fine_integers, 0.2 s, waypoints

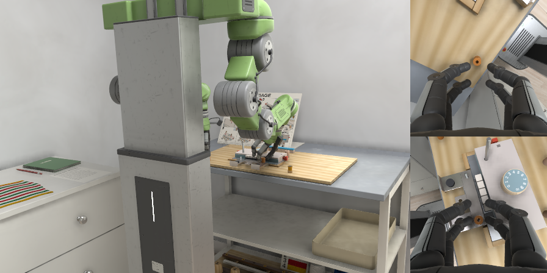R 448 -30 56, 14 50 -85, 97 -25 0, 24, tips 18 -20 146, 18 20 147, -18 20 146, -18 -20 146. L 391 223 63, 0 0 -100, -87 -50 0, 29, tips 18 23 147, 18 -22 147, -18 -22 146, -18 22 147. Base. Camera -973 -782 485, 79 58 -21, 58 -81 -5
44805,-3004,5551,-21708,-16779,-6162,2381,1845,-2013,14638,1842,1968,14656,-1842,1973,14605,-1842,-1984,14638,39065,22252,6308,27183,-15728,80,2921,1829,2274,14699,1842,-2247,14666,-1842,-2235,14649,-1842,2242,14683,0,0,0

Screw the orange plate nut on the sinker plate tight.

44802,-3020,6042,-21927,-16698,-5997,2413,1845,-2023,14636,1842,2041,14647,-1842,2035,14619,-1842,-1983,14659,39039,22239,6324,27188,-15730,78,2958,1830,2296,14713,1842,-2283,14675,-1842,-2203,14658,-1842,2278,14693,-8,3,0
